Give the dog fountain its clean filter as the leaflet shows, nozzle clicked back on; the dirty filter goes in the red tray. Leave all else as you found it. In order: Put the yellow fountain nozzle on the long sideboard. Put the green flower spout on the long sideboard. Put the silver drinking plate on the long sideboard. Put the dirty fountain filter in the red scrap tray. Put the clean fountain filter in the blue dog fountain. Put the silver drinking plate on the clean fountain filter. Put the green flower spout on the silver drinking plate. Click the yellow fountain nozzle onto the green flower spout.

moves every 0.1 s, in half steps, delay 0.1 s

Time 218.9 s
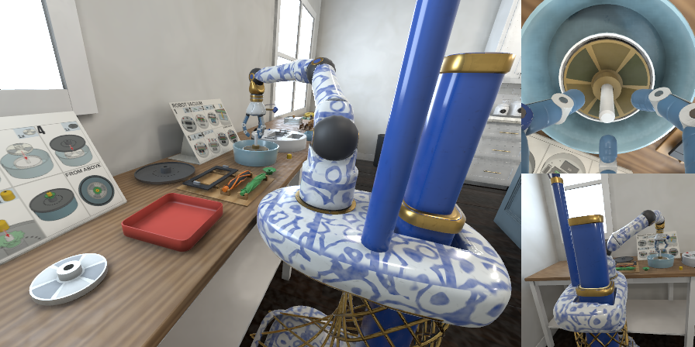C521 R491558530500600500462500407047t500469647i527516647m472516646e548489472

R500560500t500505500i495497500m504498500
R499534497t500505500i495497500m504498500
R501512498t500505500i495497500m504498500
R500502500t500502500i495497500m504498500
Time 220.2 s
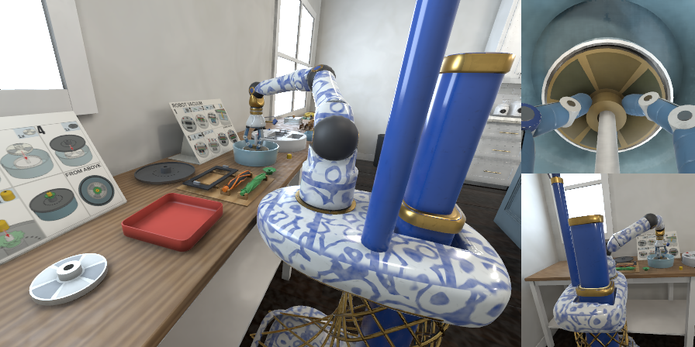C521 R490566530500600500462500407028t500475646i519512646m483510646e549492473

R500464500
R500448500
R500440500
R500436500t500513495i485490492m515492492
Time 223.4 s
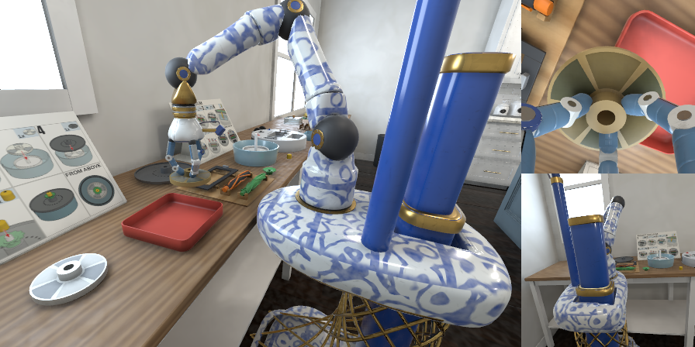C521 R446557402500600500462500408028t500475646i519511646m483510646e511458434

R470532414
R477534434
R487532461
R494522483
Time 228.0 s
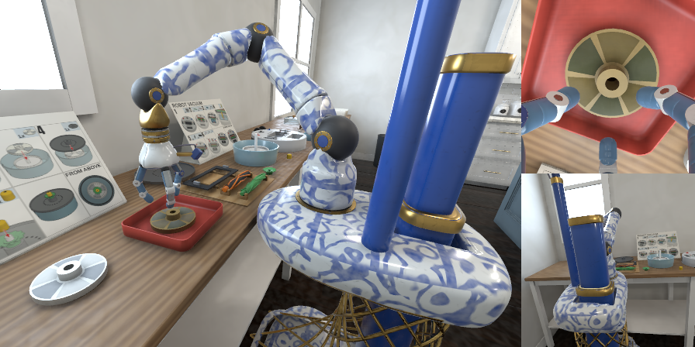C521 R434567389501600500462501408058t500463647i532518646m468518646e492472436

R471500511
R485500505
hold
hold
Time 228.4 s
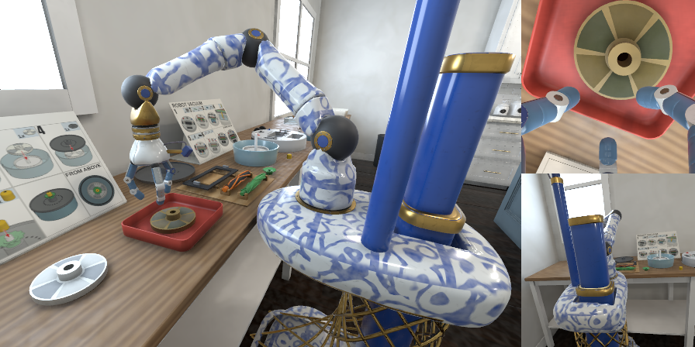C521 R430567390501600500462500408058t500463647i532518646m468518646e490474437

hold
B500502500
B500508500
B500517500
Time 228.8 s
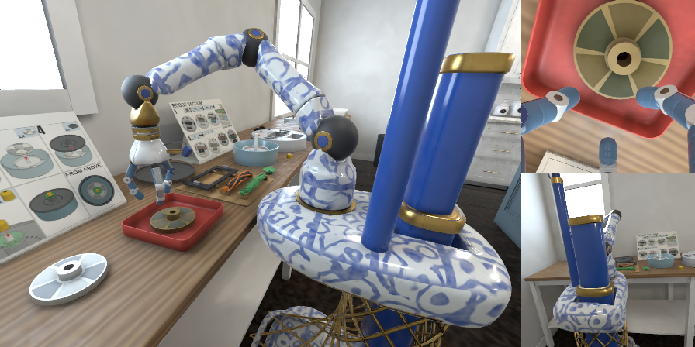C521 R430567389500600500462500408058t500463647i532518646m468518646e490474435

B500526500
B500533500
B500539499
B500544499
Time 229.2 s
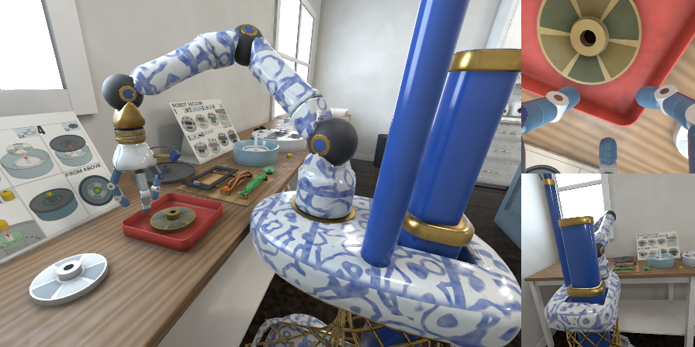C521 R424567376500600500462500408058t500463647i532518646m468518646e484474423

B500548500
B501549500
B501549499
B500547499
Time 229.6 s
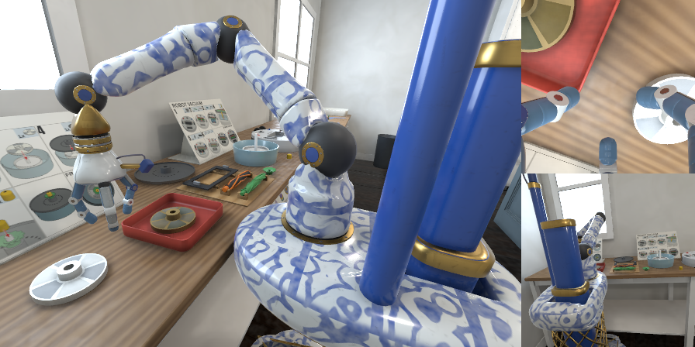C521 R416567357500600500462500408058t500463647i532518646m468518646e476474403

B500543500
B500537500
B500530500
B500522500
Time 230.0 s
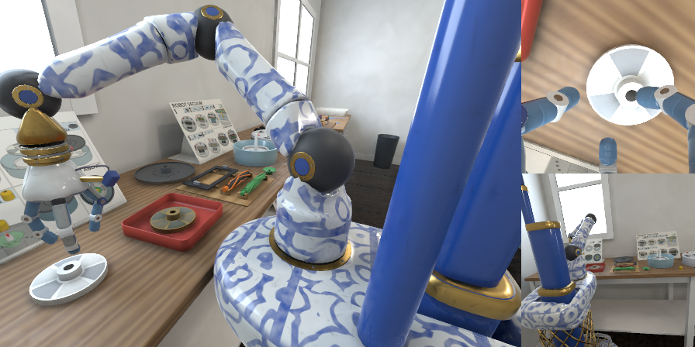C521 R409567342501600500462500408058t500463647i532518646m468518646e470474388

B500513500
hold
hold
hold
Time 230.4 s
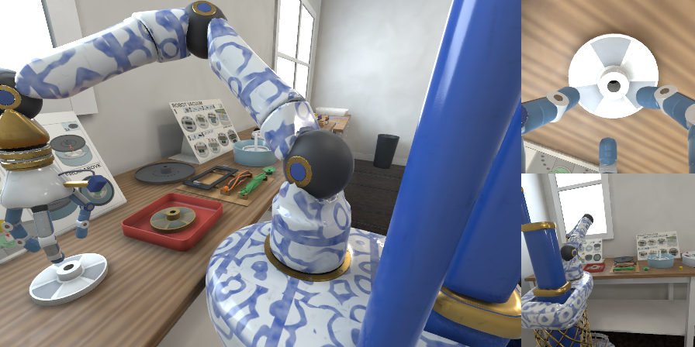C521 R408567339500600500462500408058t500463647i532518646m468518646e468474385

hold
hold
hold
R506512496t500504500i497498500m503498500
R509526493t500506500i496498500m504498500
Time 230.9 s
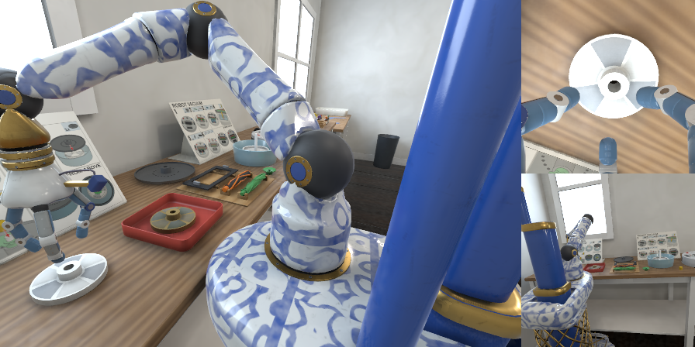C521 R408567339500600500462500408058t500463647i532518646m468518646e468474385

R512540491i496498500m504498500
R509548493t500506500i496498500m504498500
R506542496t500506500i496498500m504498500
R503530499t500505500i496498500m504498500
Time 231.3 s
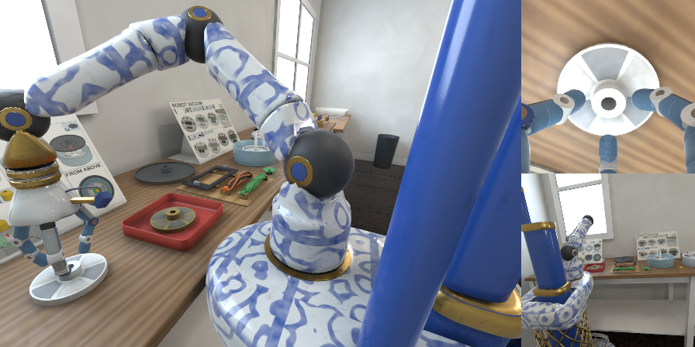C521 R410576337501600500462500408046t500470647i528516646m473516646e465478385

R502516501t500506500i496498500m504498500
Rt500505500i496498500m504498500
Rt500505500i496498500m504498500
Rt500500499i496498500m504497500
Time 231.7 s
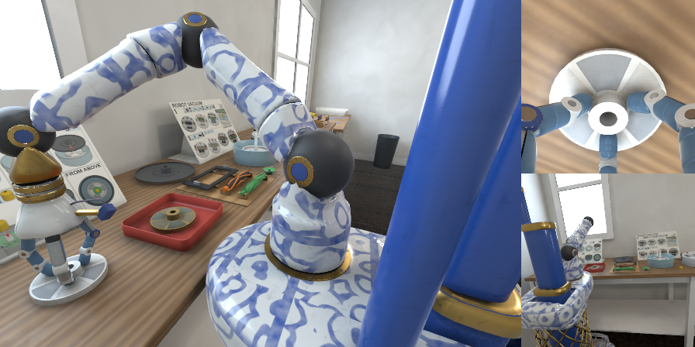C521 R411579337500600500462500408035t500477647i523514646m477513646e465479385

Rt500498500i496498500m504497500
Rt500502500i499499500m501499500
Rt500509497i492495496m508496496
Rt500515494i484491492m516492492
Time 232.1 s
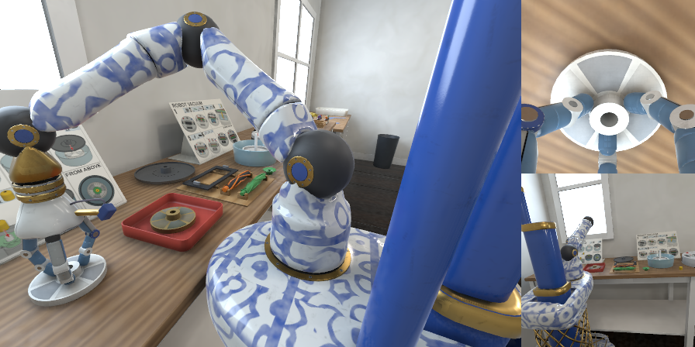C521 R411579337500600500462500408031t500478647i521512647m479512647e465479385

Rt500517492i479488489m520488489
hold
R500494500i480489489
R500476500
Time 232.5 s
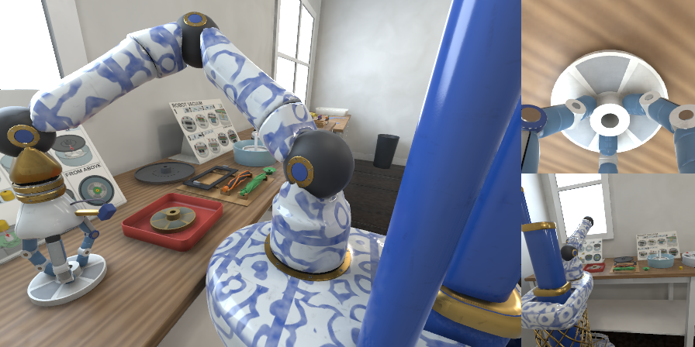C521 R411579337500600500462500408028t500479646i520512646m480511646e465478385

R502456505m519489490
R510434525
R518422545
R528436570
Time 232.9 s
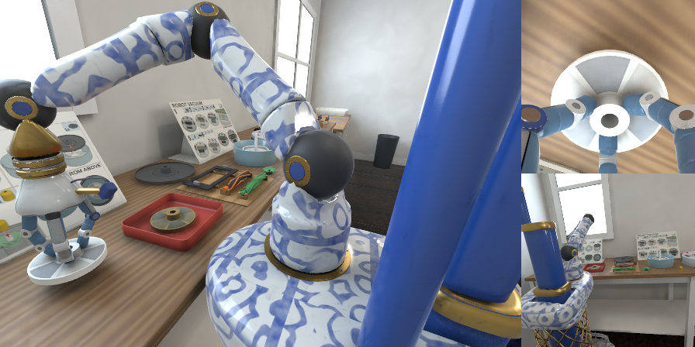C521 R413566342500600500462500408028t500479646i520512646m480511646e473472388

R536458588
R540472600e578478537
R544480601i481490490e577482535
R543484603e574490531
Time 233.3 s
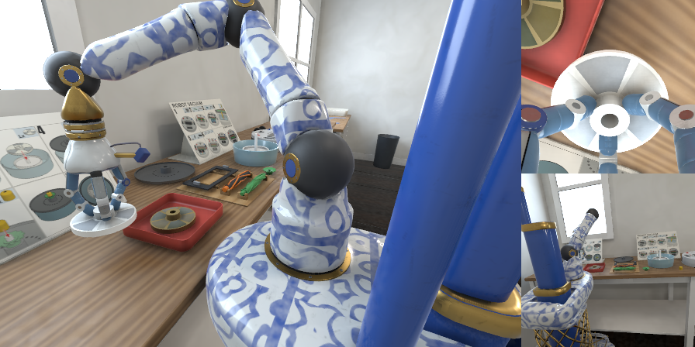C521 R421558363500600500462500408028t500479646i520512646m480511646e490467396

R542486601
R542486601
R542484601
R542484601
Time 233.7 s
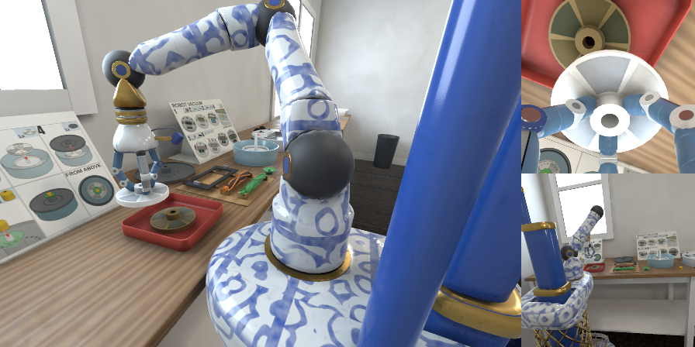C521 R430555385500600500462500408028t500479646i520512646m480511646e506467402

R542486601
R542486601
R542484601
R542484601
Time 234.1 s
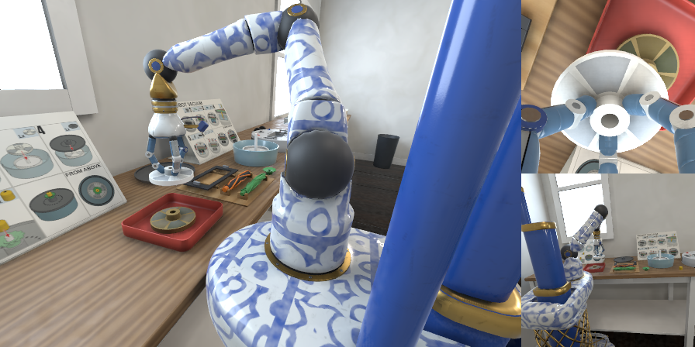C521 R439552408500600499462500408028t500479646i520512646m480511646e519469406

R542486601
R542486601i480491490
R542486601
R542486601
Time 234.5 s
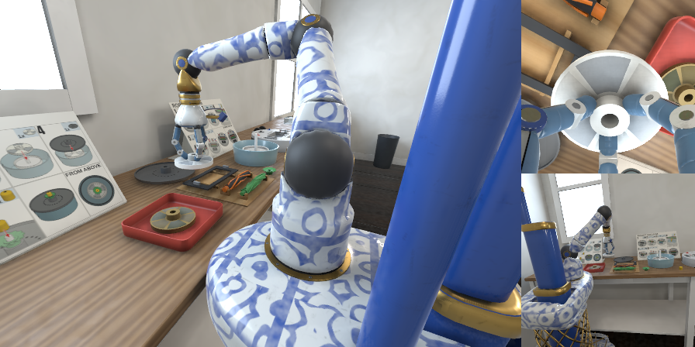C521 R449548430500600499462500408028t500480646i520512646m480511646e527473409

R542486601
R541486602
R541486602
R540486600
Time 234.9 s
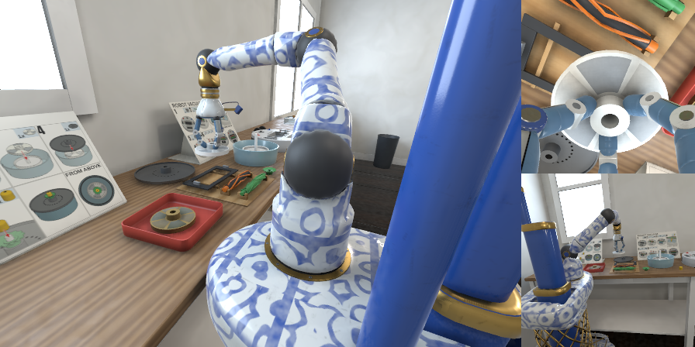C521 R458545452501600499462500408028t500480646i520512646m480511646e529479414

R540486600502500501500
R539486597
R537488590
R528490570
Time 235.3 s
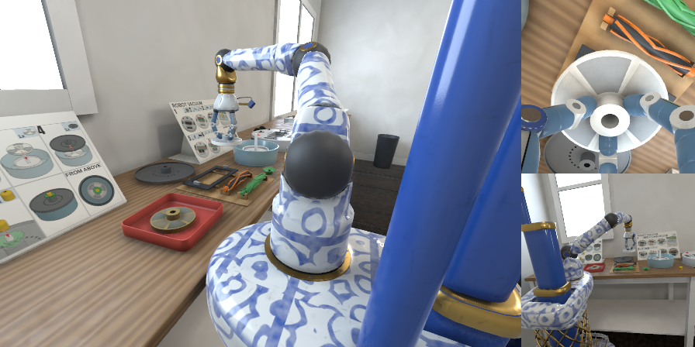C521 R467542474500600499462499408028t500480646i520512646m480511646e526486418

R519492547
R506496524
hold
R498500499501500498500
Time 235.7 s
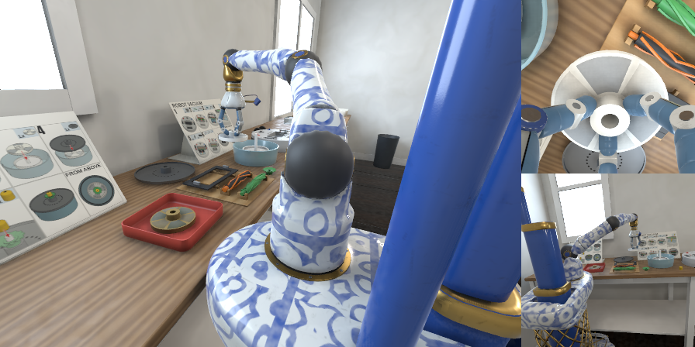C521 R469541480500600500462500408028t500480646i520512646m480511646e523488420

hold
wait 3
R498498499
hold
Rm520490489
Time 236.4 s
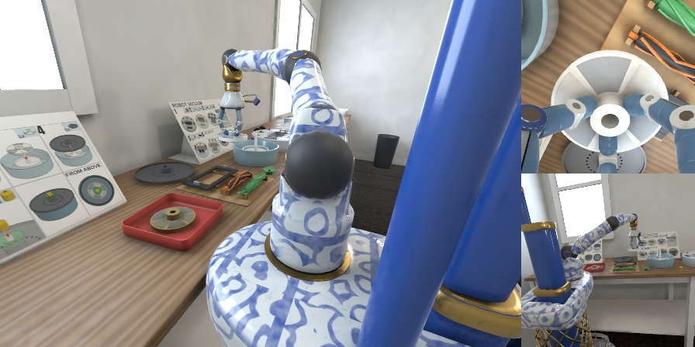C521 R469541480501600500462500408028t500480646i520512646m480511646e523488420

hold
hold
B500498500
B500492500
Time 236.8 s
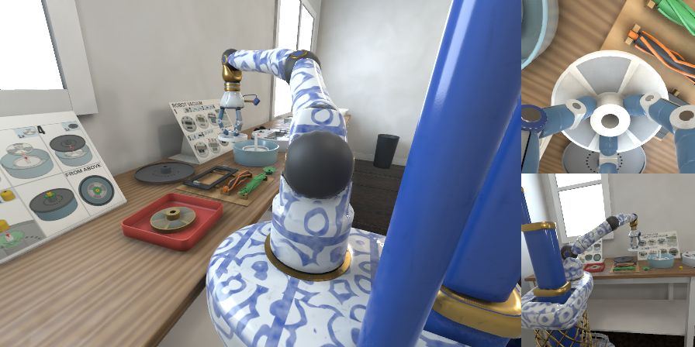C521 R469541480501600500462500408028t500480646i520512646m480512646e523488420

R499500502 B500484500
B499476500
B499469500
B499462500
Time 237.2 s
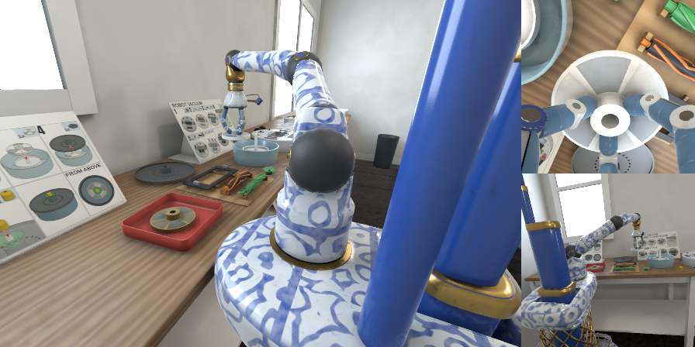C521 R473541489501600500462500408028t500480646i520512646m480512646e527488429

B499457500
B499454500
B499453499
B499453499
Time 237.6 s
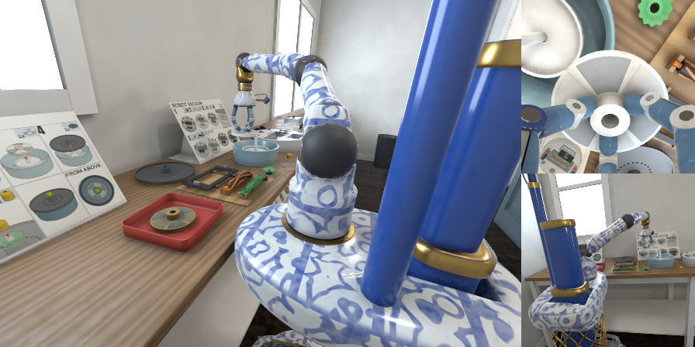C521 R481541508501600500462500408028t500480646i520512646m480512646e535488447

B499455500
B499458500
B499463500
B500470500
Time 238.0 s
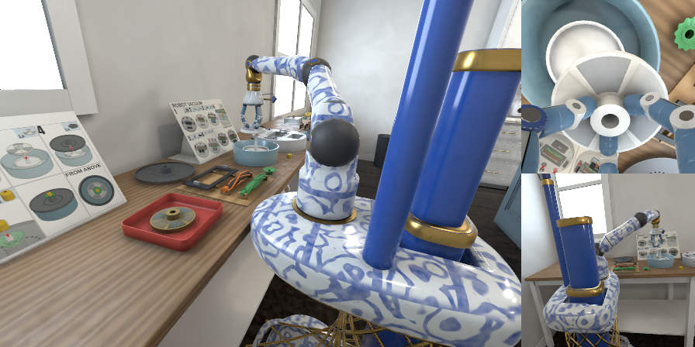C521 R489541525501600500462500408028t500480646i520512646m480512646e543488464

B500477500
B500485500
R501498498
hold
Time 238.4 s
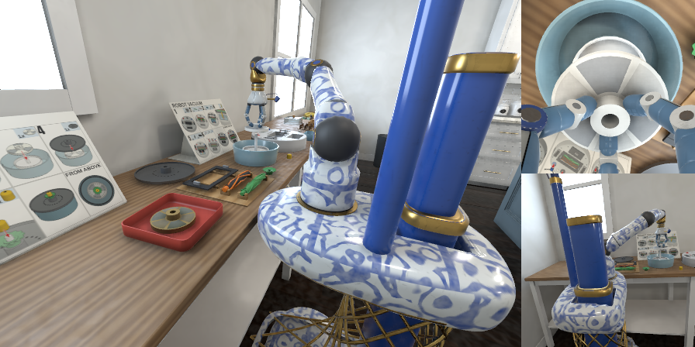C521 R492541531501600500462500408028t500480646i520512646m480512646e545488470

hold
hold
hold
hold
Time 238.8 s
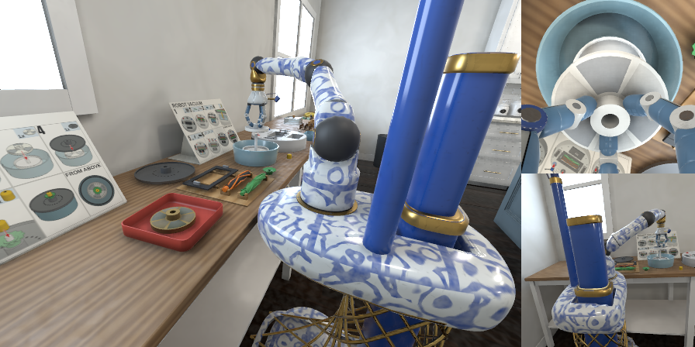C521 R492541531501600500462500408028t500480646i520512646m480512646e545488470

R498504499
R498510499
R497512497
R497514497
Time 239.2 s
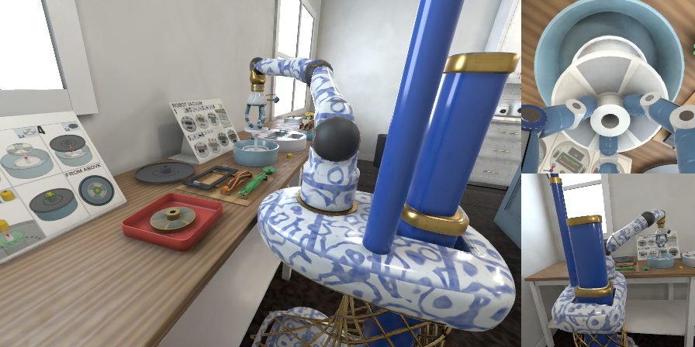C521 R491543530501600500462500408028t500480646i520512646m480512646e546489470

R498516499
R500520500
R500530500
R498542499
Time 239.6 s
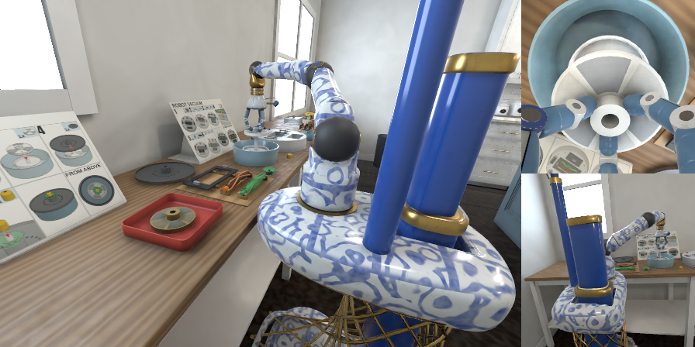C521 R491548530501600500462500408028t500480646i520512646m480512646e547490471

R498552499
R501560498
R501560498
R500554500
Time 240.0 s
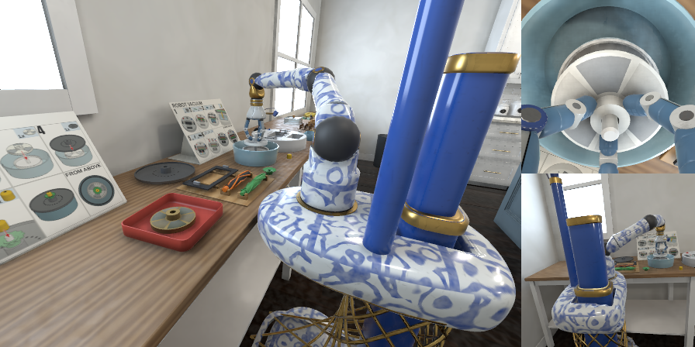C521 R491561530501600500462500408028t500480646i520512646m480512646e549495473

R500540500
R500524500
R500510500
hold
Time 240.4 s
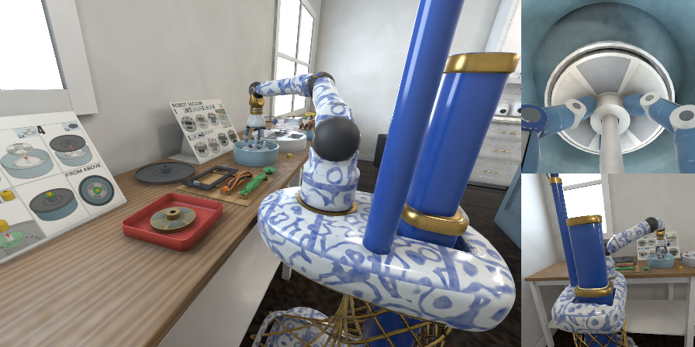C521 R491567530501600500462500408028t500480646i520512646m481512646e549498474

Ri480492490m519491490
hold
Rt500512495i484494493m515493493
Rt500504499i495497498m505497498
Rt500499500i501500500m500499500
Rt500498500i501500500m499500500
Rt500498500i501501500m499501500
R500500500t500498500i501501500m498501500
Rt500493500i505503500m495503500
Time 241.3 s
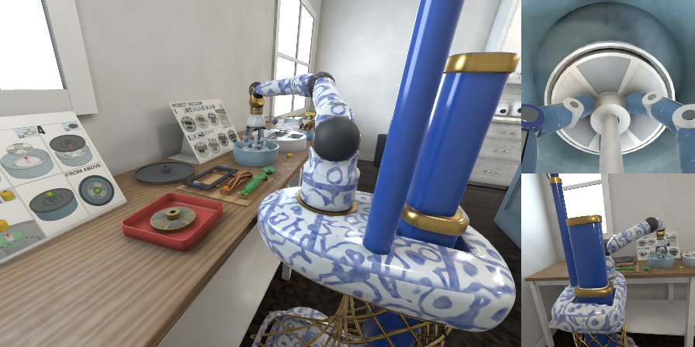C521 R491567530501600500462500408034t500477646i522514646m478513646e550498474

Rt500486500i510505500m488506500
Rt500483500i512506500m483509500
Rt500489500i508504500m484509500
Rm488507499
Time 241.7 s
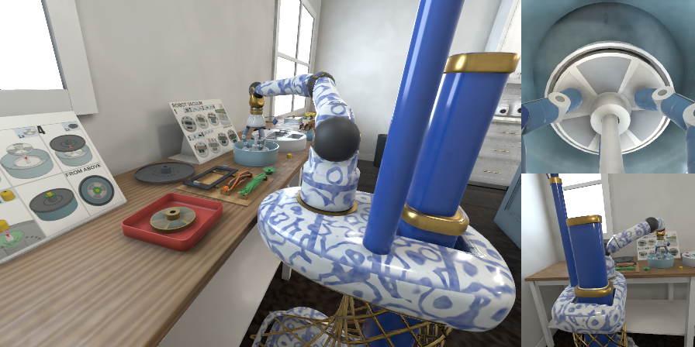C521 R491567530501600500462500408063t500461646i533519646m464520646e550498474

R502500501m492505500
Ri501500500m498501500
R500500500m505497501
Rt500505499i494496499m507496500
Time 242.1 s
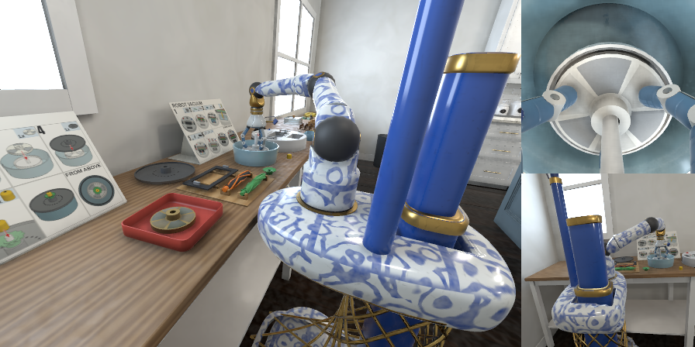C521 R491567530501600500462500408069t500460646i534520646m459524646e550498474

R500488500t500511498i485492496m515491498
R500468500t500517496i479488493m521488495
R500446500t500495501i506503501m501500501
R500426500m494504502
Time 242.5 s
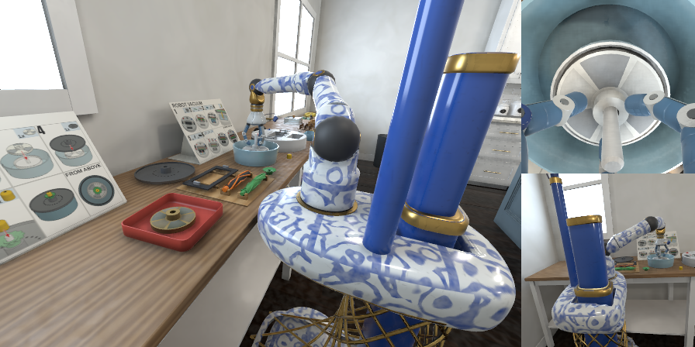C521 R491560530501600500462500408037t500472644i520511642m475514644e549495473

R496414499
R486410491
R465422479
R438446460
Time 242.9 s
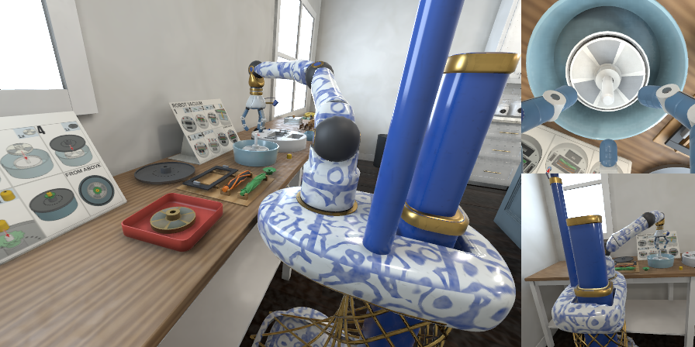C521 R488542528500600500462500408063t500460646i534519646m466520646e544488470

R419474449
R412496444
R410514444
R412524444
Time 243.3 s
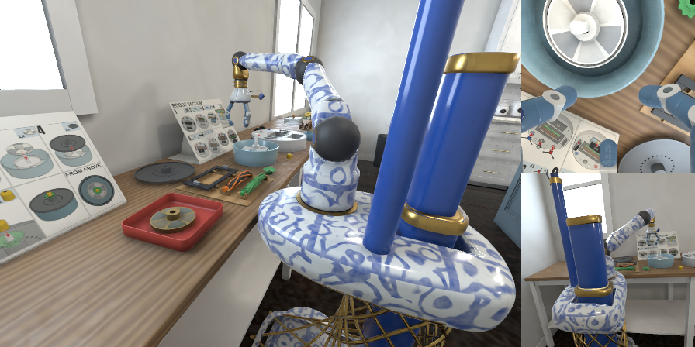C521 R469540516501600500462500408063t500460646i535519646m466520646e534486469

R414528445
R414528445
R412528444
R412530444
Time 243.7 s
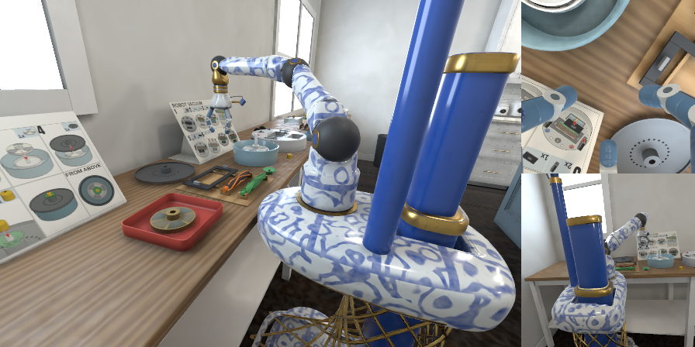C521 R449546504501600500462500408063t500460646i535519646m466520646e522489467

R413530447
R414530445
R412530444
R412530444
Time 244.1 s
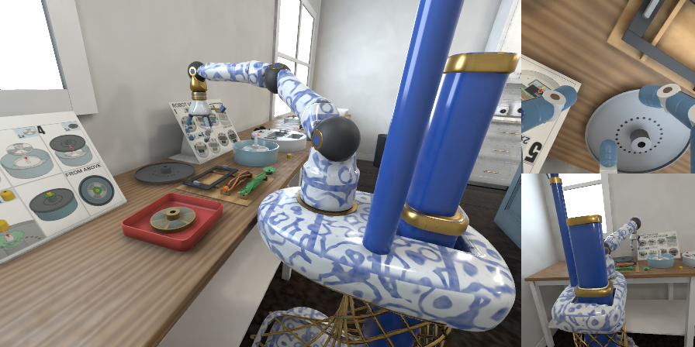C521 R430553491501600499462500408063t500460646i535519646m466520646e506494464

R414532445
R416534446
R417538448
R422542452
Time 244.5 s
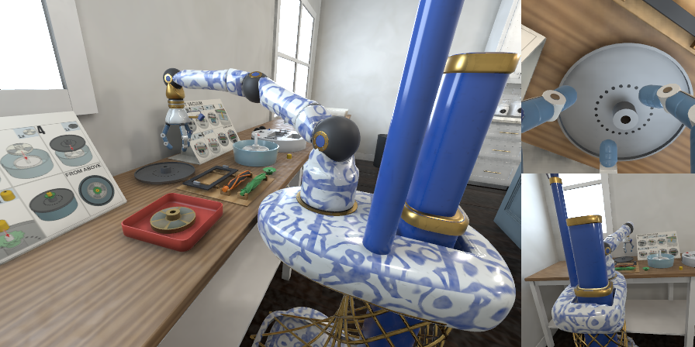C521 R411560479501600499462499408063t500460646i535520646m466520646e488503455

R438542460
R462538475
R483526489
R492512497502500501500
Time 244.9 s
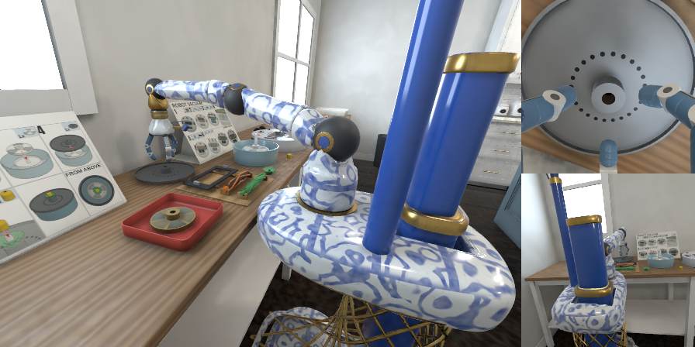C521 R402568473501600499462500408063t500460646i535520646m466520646e479510447

hold
hold
R502498501
hold
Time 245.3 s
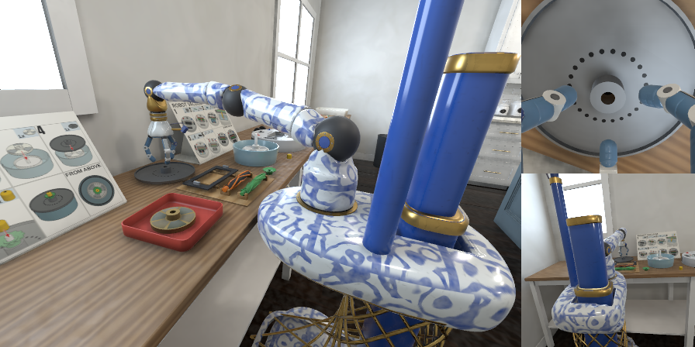C521 R402569473500600500462500408063t500460646i535520646m466520646e479510447

hold
R500520500t500505500i496498500m504498500
R500540500
R500546500i496498500m504498500
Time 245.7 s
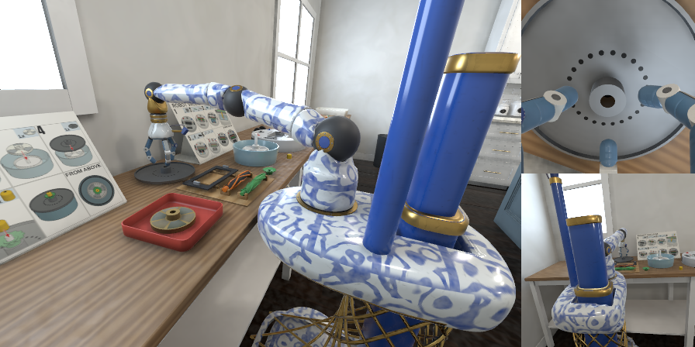C521 R402573473500600500462500408058t500464646i532518646m468519646e479512448

R501540498t500504500i496498500m504497500
R501524498t500504500i496498500
Rt500504500i496498500m503498500
R500500500t500504500i496498500m504498500
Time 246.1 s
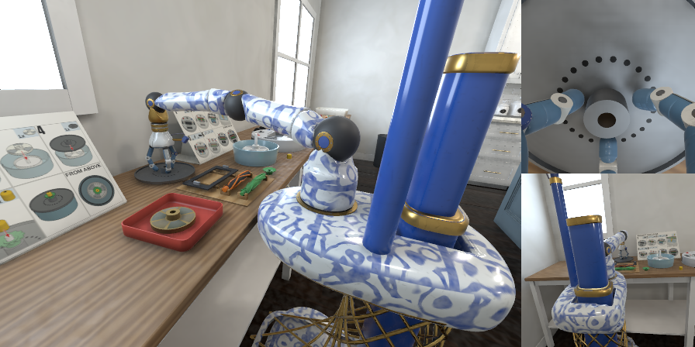C521 R402579473500600500462500408048t500468646i528516646m472516646e479514449

Rt500504500i496498500m504498500
Rt500504500i496498500m504498500
Rt500504500i496498500m504498500
Rt500499500i496498500m503498500
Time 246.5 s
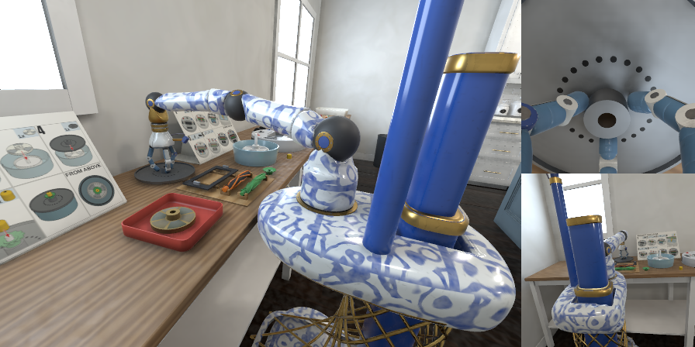C521 R402579473500600500462500408039t500472647i524514646m476514646e480514449

Rt500499500i496498500m503498500
Ri501500500m503498500
Rm504498500
Rt500503499i495497498m503498499
Rt500509497i487493495m510494495
Rt500509497i487493495m510494495
Rt500511496i486492494m513493494
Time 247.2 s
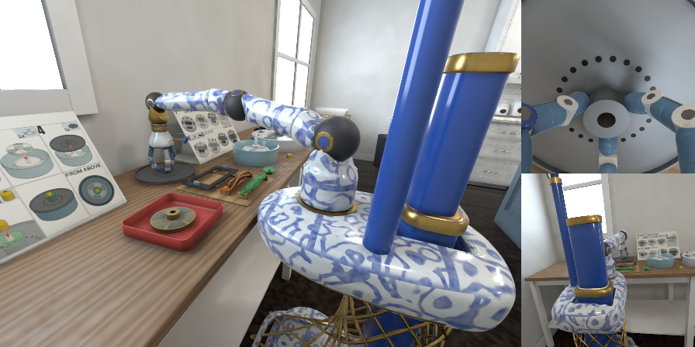C521 R402579473500600500462500408034t500473646i522512646m480512646e479514449

R502496501t500513495i483490492m516491492
R502478501
R502456501
R504430501
R511410504t500514495i482490491m517491491
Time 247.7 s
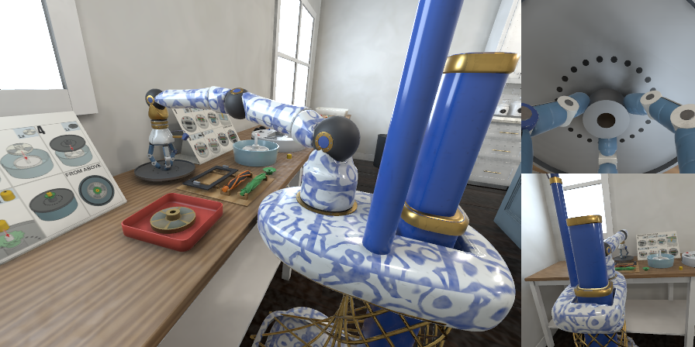C521 R402572473500600500462500408034t500473646i521512646m480511646e480510448

R524402509t500516494i480489490m520490490
R538406514t500517493i478487488m522488488
R555416518t500518492i477486487m523488487e554436526
R570428524
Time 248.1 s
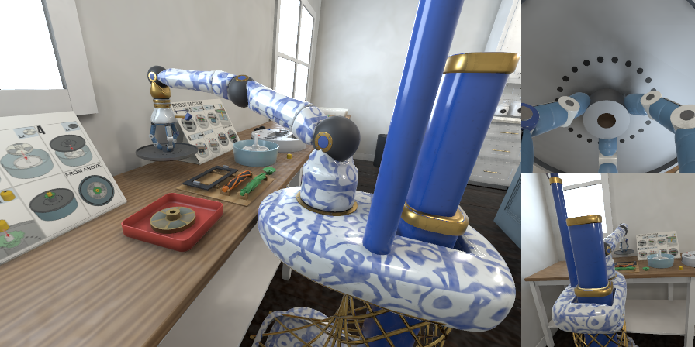C521 R408552475500600500462500408033t500474646i521512646m480511646e487498452

R585448529
R593466532
R596480533
R597488538
